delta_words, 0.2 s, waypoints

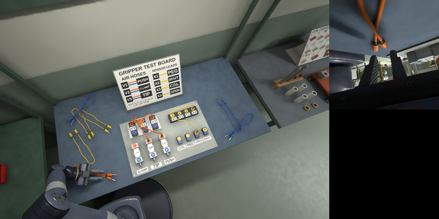R -337 1032 17, 76 64 -2, 1 1 100, 25. Base. Camera 1086, 3 92 39, 100 -3 0

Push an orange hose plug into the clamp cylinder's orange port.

R left 5 down 10 cw 1 close 13 B500501500
